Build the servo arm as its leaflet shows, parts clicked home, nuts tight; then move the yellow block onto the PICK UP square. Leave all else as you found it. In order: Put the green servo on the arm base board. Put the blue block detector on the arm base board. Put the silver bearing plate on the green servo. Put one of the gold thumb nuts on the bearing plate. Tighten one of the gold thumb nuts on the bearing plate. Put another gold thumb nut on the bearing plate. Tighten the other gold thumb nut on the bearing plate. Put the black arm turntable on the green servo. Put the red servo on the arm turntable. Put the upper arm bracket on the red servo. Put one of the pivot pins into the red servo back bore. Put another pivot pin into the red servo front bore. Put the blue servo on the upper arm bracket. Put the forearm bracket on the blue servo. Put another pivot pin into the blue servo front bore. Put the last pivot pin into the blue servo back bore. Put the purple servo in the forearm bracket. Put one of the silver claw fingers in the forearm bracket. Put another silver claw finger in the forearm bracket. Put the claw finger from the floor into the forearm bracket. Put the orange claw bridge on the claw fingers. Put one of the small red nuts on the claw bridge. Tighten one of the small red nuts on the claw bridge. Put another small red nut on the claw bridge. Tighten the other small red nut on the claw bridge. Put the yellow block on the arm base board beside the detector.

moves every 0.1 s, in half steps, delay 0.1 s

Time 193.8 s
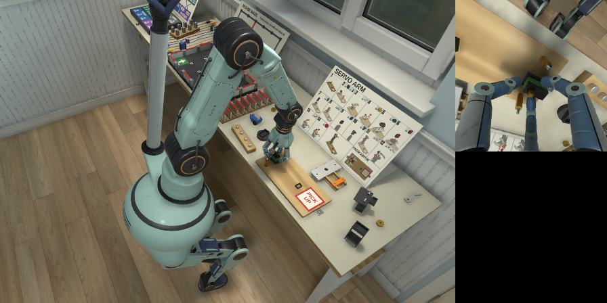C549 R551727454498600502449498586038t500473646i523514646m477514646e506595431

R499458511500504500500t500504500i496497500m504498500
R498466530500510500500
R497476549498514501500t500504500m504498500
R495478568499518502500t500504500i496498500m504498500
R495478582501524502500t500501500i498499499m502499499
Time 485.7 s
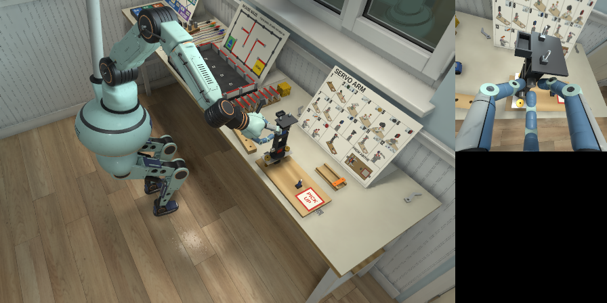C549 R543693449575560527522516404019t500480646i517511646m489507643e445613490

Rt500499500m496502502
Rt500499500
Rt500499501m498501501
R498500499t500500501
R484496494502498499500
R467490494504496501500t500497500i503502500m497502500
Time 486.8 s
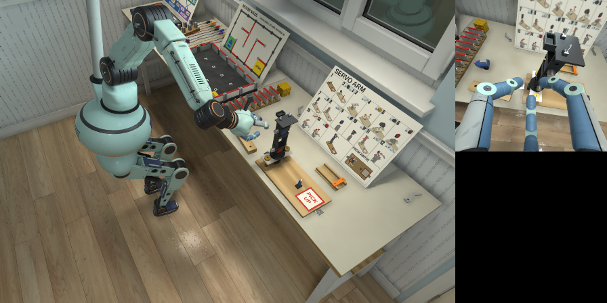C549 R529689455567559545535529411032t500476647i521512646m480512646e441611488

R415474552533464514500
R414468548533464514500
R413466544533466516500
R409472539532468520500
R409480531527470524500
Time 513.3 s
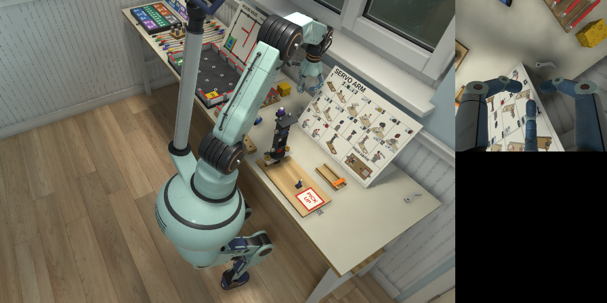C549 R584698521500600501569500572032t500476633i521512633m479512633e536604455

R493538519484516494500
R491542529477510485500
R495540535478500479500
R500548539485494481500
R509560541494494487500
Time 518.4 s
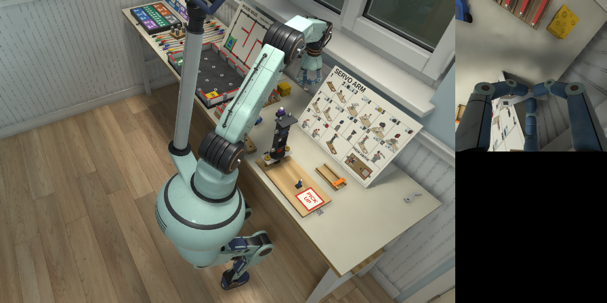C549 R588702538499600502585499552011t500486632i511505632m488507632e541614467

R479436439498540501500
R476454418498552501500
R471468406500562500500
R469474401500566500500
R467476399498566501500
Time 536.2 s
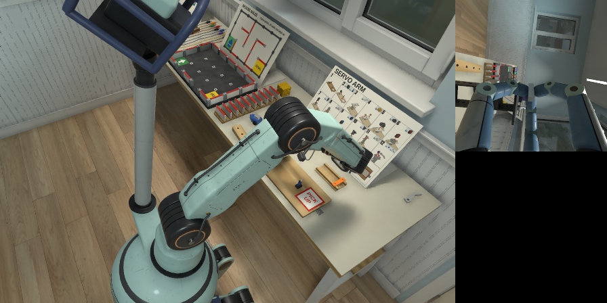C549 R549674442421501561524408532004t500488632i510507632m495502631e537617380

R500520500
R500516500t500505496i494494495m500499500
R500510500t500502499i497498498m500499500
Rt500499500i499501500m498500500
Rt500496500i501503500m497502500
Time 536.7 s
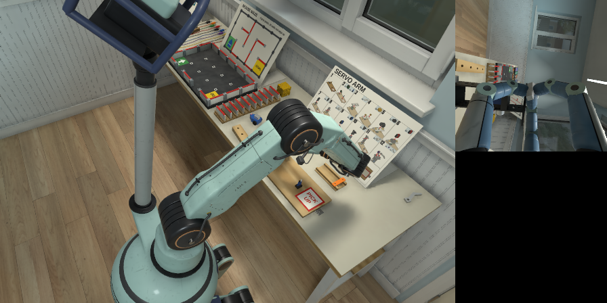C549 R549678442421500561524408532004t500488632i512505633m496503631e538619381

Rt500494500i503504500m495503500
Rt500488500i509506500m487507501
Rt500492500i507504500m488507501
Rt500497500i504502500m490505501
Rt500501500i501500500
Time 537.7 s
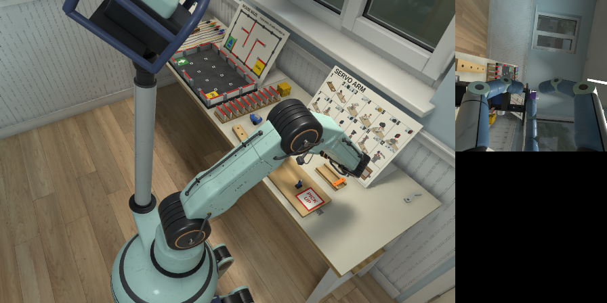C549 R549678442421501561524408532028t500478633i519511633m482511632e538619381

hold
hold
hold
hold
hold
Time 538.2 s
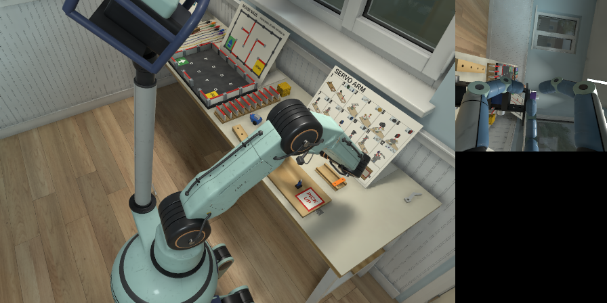C549 R549678442421501561524408532028t500478633i519511633m482511632e538619381

hold
hold
hold
hold
hold
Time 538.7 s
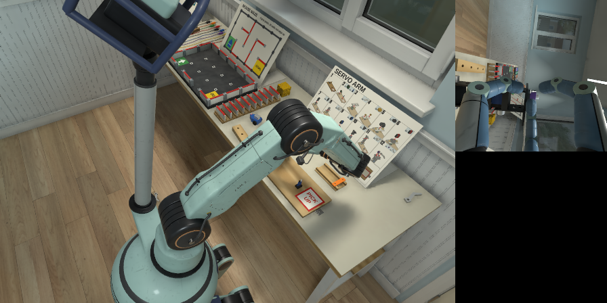C549 R549678442421501561524408532028t500478633i519511633m482511632e538619381

hold
R503500497
R513500486
R524500473
R532500464495500495500
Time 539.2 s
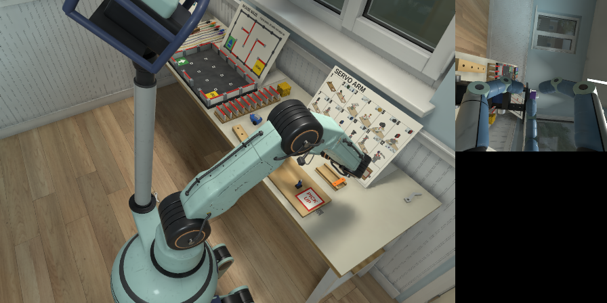C549 R550678441421501562524408532028t500478633i519511633m482511632e539619380

R539502460486500487500t500498500i502501500m498501501
R551504453474500472500
R562508444461500457500
R570510438453500449500m499501500
R572510437450502447500
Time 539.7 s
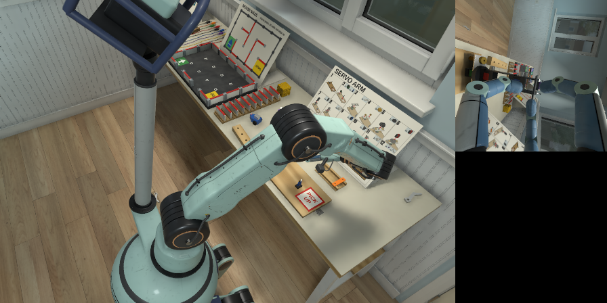C549 R561680431423522560510411545031t500476633i520512633m480511633e539616374

R574512436450504445500
R574512436449504443500
R574512436449502443500
R574512436449504443500
R570514438452504445500
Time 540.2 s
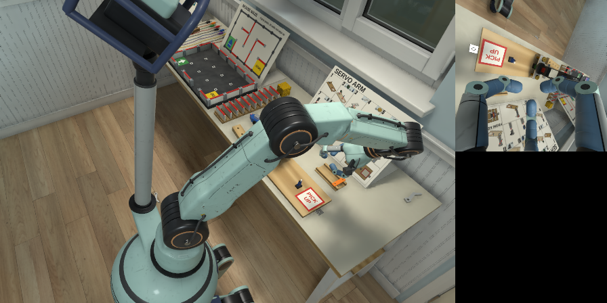C549 R582684412450578538473445579032t500476633i521512633m480512633e531609371

R565514441454504446500
R554512454463504456500
R539508469473502468500
R521506484485500481500
hold
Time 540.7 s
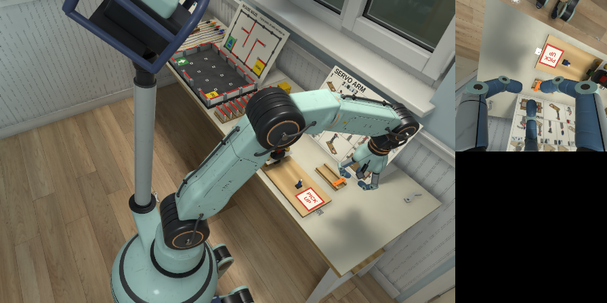C549 R602688396495600503462495592032t500476633i521512633m480512633e524603371

hold
hold
hold
B502502500
B506506500
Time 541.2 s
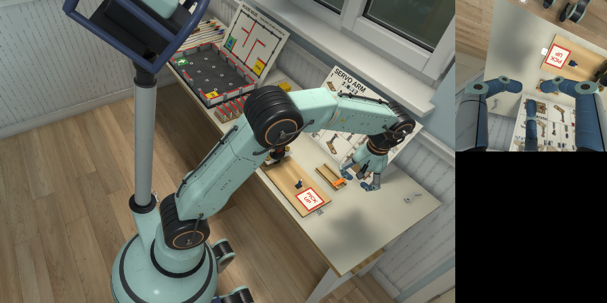C549 R603689395498600501462499592032t500476633i521512633m480512633e523603371

B513511500
B520517500
B526522500
B531527499
B534530499
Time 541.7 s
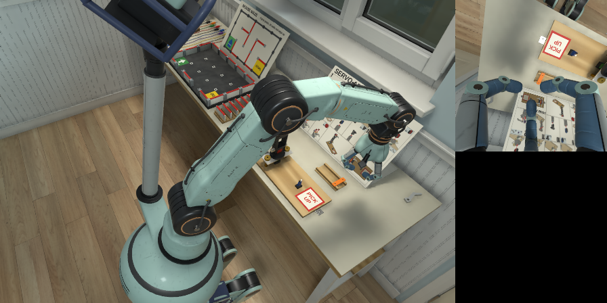C549 R608689407498600501462499592032t500476633i521512633m480512633e527603381

B537533499
B540535500
B541536500
B540535500
B538533499
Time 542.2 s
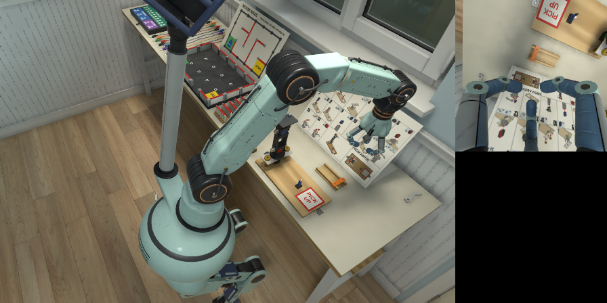C549 R619689433498600501462499592032t500476633i521512633m480512633e538603407

B535531499
B531527500
B526523500
B521518500
B515513500
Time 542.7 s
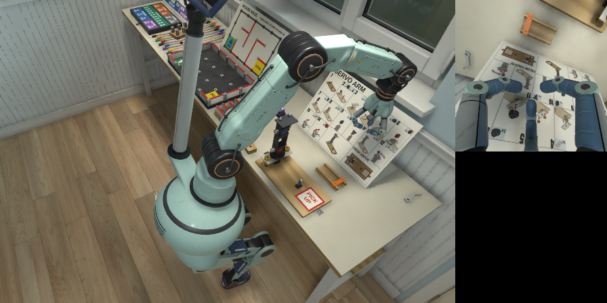C549 R628689454498600500462499592032t500476633i521512633m480512633e548603429

B508507500
hold
hold
hold
hold
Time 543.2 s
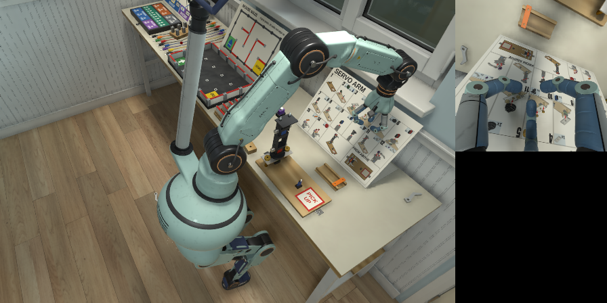C549 R629689457498600501462499592032t500476633i521512633m480512633e550603434

hold
hold
R500508475
R499520449501502498500
R496528424
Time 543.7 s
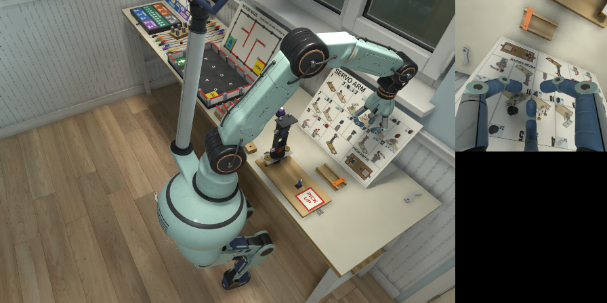C549 R629690454498600501462499593032t500476633i521512633m480512633e550603433

R494532408501502498500
R496536400501502498500
R498538399501504498500
R508540400501504498500
R522544407501504496500
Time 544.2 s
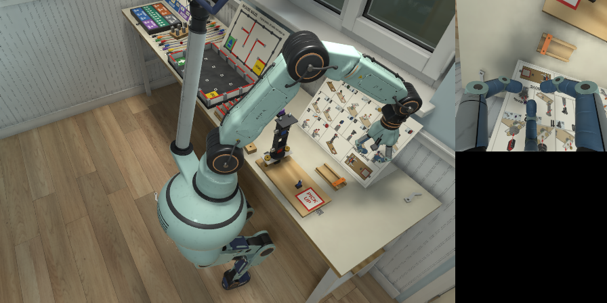C549 R629699431500600503464497593032t500476633i521512633m480512633e549601426

R546548423
R567550442501504496500
R584550467501504496500
R594546487501504496500
R599540504501502496500
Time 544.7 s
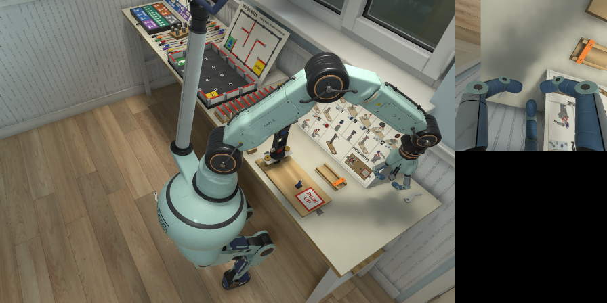C549 R646713412503600505468497595032t500476633i521512633m480512633e563611419

R601536512501502496500
R600536517501504496500
R592536517
R570536514501502496500
R546536510
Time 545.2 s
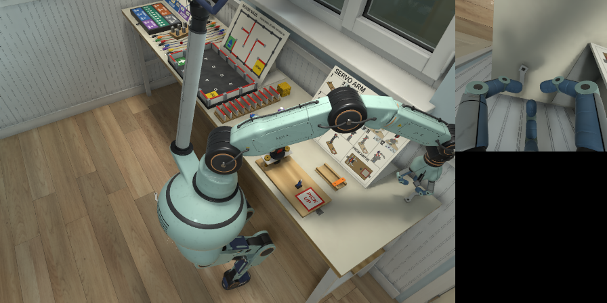C549 R671723415505600505470496595032t500476633i521512633m480512633e582636417

R527540507
R514544505501500498500
R505528503
R501508502
R500500500
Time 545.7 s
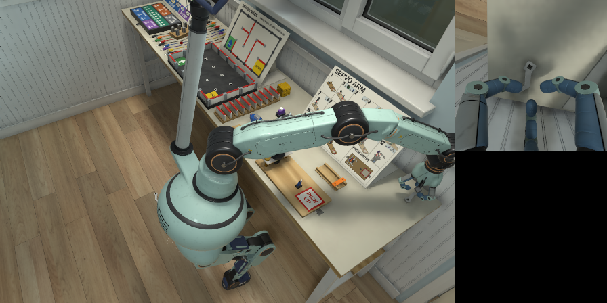C549 R676732417506600506470496595032t500476633i521512633m480512633e588648417

hold
hold
hold
R512510505
R521524509
R521534507500498500500
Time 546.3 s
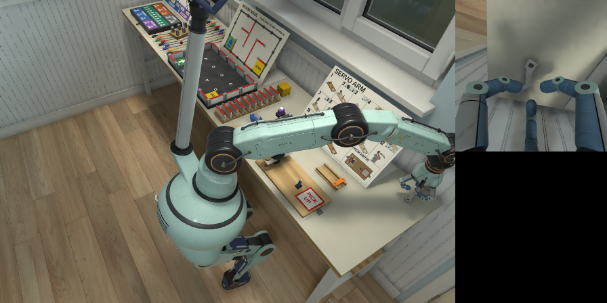C549 R678734417507600506470496595032t500476633i521512633m480512633e588650417

R516534504
R509528502
R502520501
R500510500
hold
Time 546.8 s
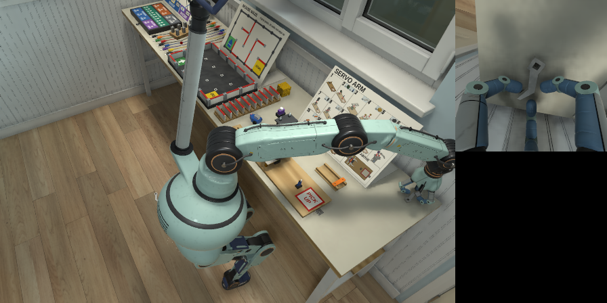C549 R680741418506600506469496595032t500476633i521512633m480512633e591660416

hold
Rt500506500i496497500m504497500
hold
Ri496497500m504497500
Rt500499499i499500499m501499499
Rt500501499i496498498m504498498
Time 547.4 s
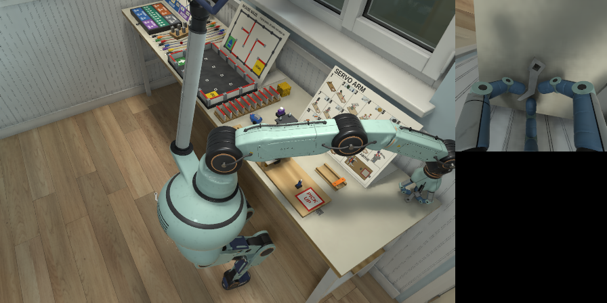C549 R680741418507600506469496595023t500481633i518510633m483510633e591660416

Rt500502500i498499500m502499500
Rt500501500i497499499m503499499
Rt500502499i496498498m504498498
Rt500501500i499500500m501499500
Rt500503499i497498499m503498499
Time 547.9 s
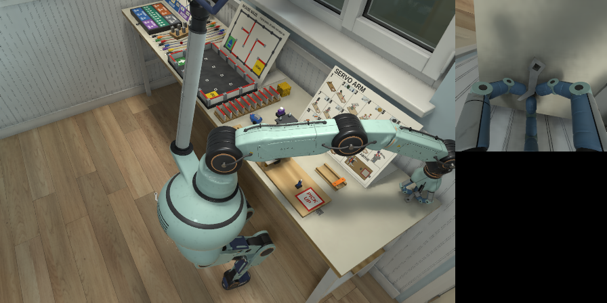C549 R680741418507600506469496595016t500483632i513508631m487508631e591660416

R498502499t500500501i502501502m498501502
R490502494497500503500
R483500490495500505500
R480500489496500507500
R478500487496500509500
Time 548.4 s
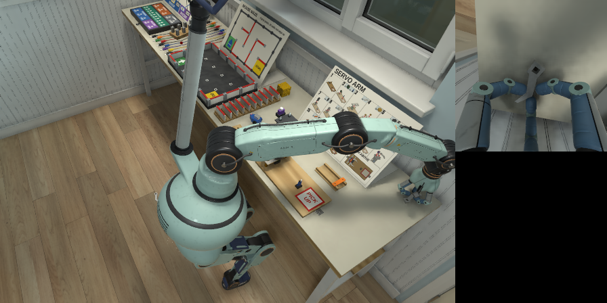C549 R678741417504600504469497595017t500483632i515509632m486508632e591658417

R478502487496500509500
R480502487496500507500
R488502493497500505500
hold
R500502500
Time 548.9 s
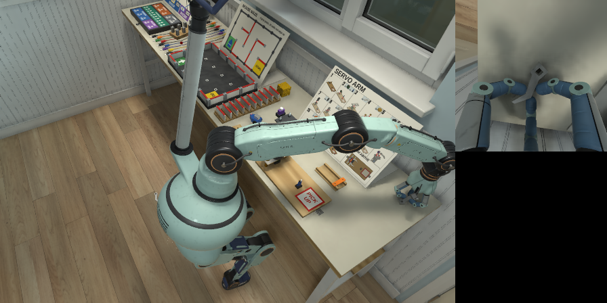C549 R673742414498600501470498595018t500483632i515509633m486508633e590657416

hold
Rt500505500i496497500m504498500
hold
Ri496497500m504497500
Rt500500499i498499498m501499498
R500502500t500502497i496497496m504497496
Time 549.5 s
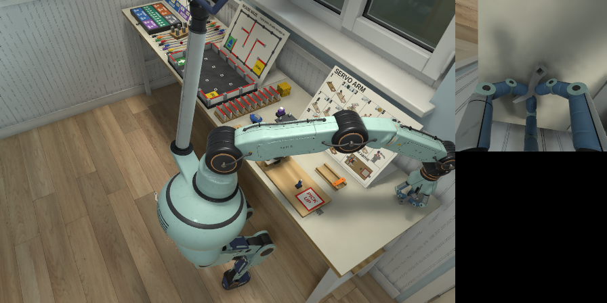C549 R673741414498600501470498595013t500486633i513508634m487508633e590657416

Rt500503497
Rt500504498m504497497
Ri497497498m504497498
hold
hold
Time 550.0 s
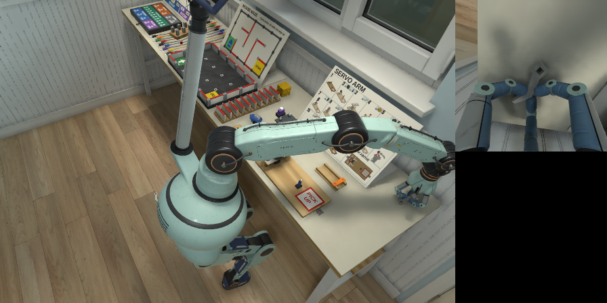C549 R673742414498600501470498595012t500485632i511508632m488507632e590657416

R500480500
R498458501
R496438501500502500500
R488430501500504500500i499496499
R465432501500508500500
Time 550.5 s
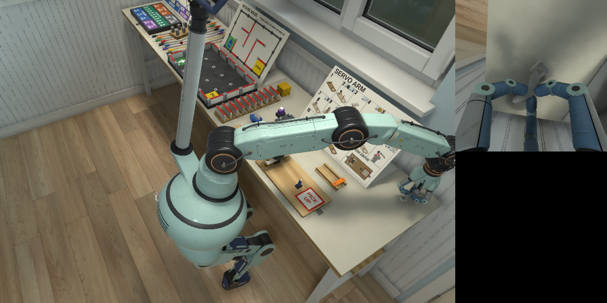C549 R673734414498600501470498595012t500485632i511508632m489507632e589652416

R438440502500514500500
R418448504500520500500
R408452506501524502500
R402454506501526502500m502496498
R402454506501526502500
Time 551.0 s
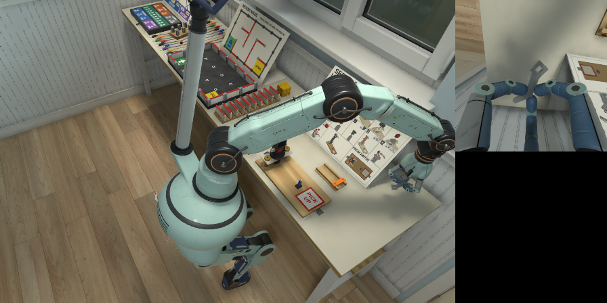C549 R656718414499600502485498599012t500485633i511507632m489507632e575624419

R403454508501524504500
R403454510501524504500
R404456513501524502500
R406454519501526502500
R407454525501526504500
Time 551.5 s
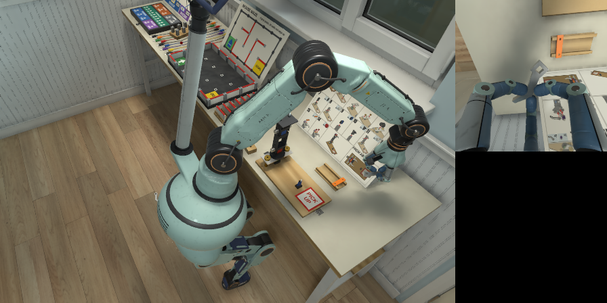C549 R629705416500600503508497600012t500485633i511507632m489507632e552602422

R409454531501526504500
R412452534501524504500
R413452538501524504500
R415454546501526502500
R416454550501526502500
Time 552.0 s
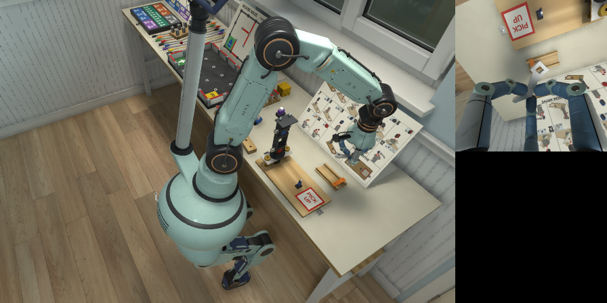C549 R604693424499600503532497595012t500485633i511507632m489507632e526591425

R419454553501524504500
R422452556503524503500
R424454558503524503500t500505497i500496499m501496499
R423454558501524504500
R424454558501524504500
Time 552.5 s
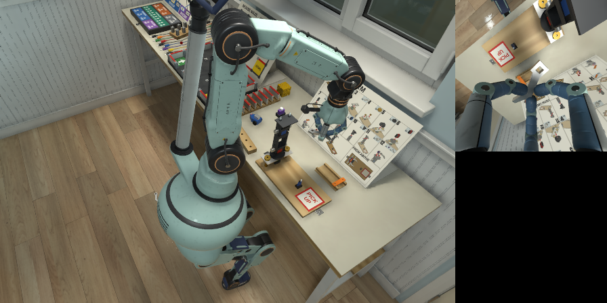C549 R581680439500600504553496585012t500485633i511507632m489507632e501586422

R432458554502522501500
R445468542502518501500
R462482529501512504500
R482498517501506504500
R494512508
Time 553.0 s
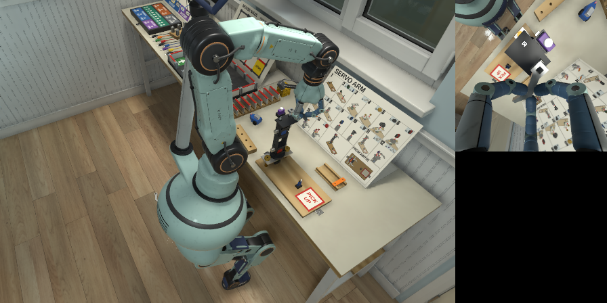C549 R565671450500600504568497573012t500485633i511507632m488506633e488587412

hold
R501504502
hold
hold
hold
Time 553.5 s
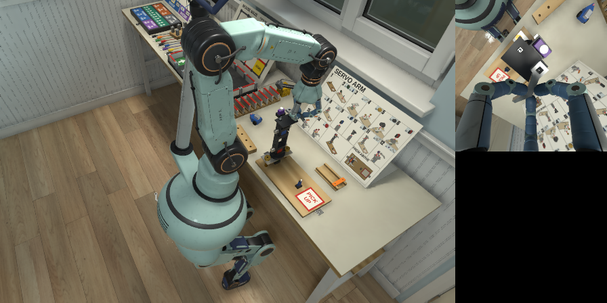C549 R564673452499600505568497573012t500485633i511507632m488506633e489587412

R504502499500502500500
R508506500500504500500
R508504500500504500500
R504502499
R500504500
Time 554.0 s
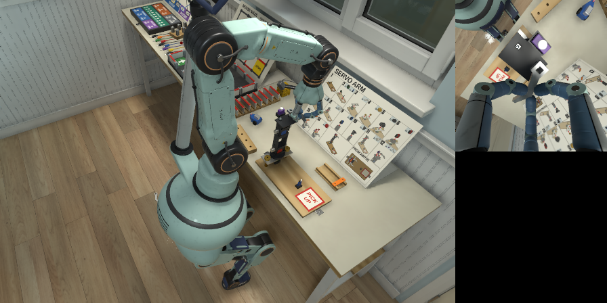C549 R565674452499600505570497572012t500485633i511507632m488506633e490587413

R498510501
R500512500
R500510500
R500506500
hold
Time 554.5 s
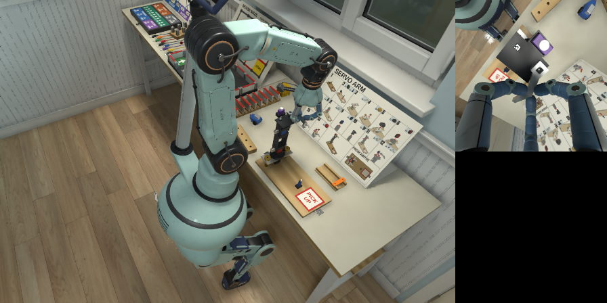C549 R565676452499600505570497571012t500485633i511507632m488506633e490587413

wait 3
R500502500
R500504500499500498500
R500506500
R499508498
R499510498
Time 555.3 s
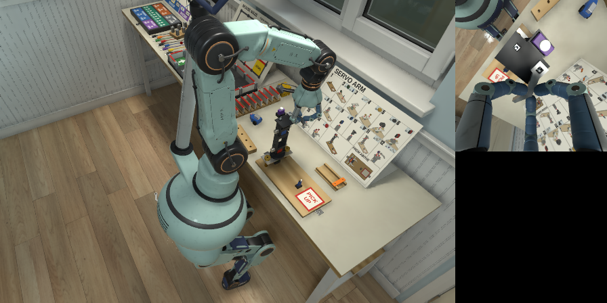C549 R565677452500600505570496571012t500485633i511507632m488506633e490587413

R500510500
hold
Rt500504497i500497499m502498498
Rt500501499i500499499m501499499
Rt500499500i501501500m499501500
